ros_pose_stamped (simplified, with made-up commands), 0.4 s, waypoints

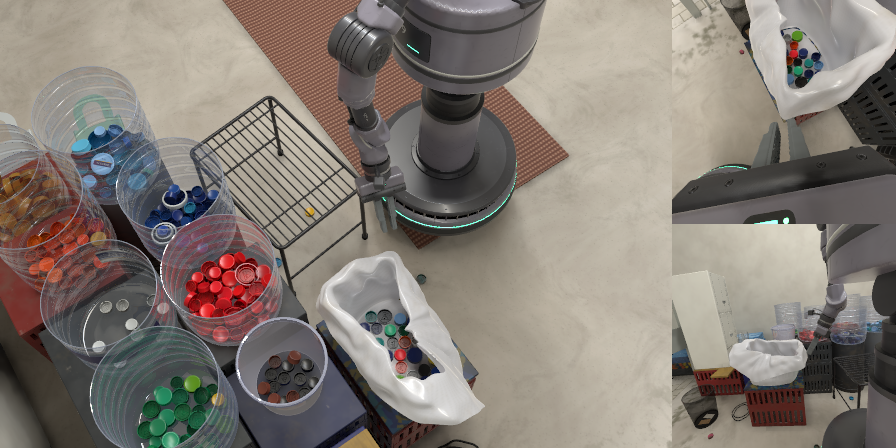R 341 189 483, 12 47 -88, 97 -26 0, 14. Camera 875 903 2199, -22 -41 -89, -83 56 -5
pose: {position: {x: 0.3410, y: 0.1892, z: 0.4831}, orientation: {x: -0.768, y: -0.590, z: -0.198, w: 0.152}}
gripper: {position: 0.0139}

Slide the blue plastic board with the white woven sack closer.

pose: {position: {x: 0.3408, y: 0.1890, z: 0.3834}, orientation: {x: -0.768, y: -0.590, z: -0.198, w: 0.152}}
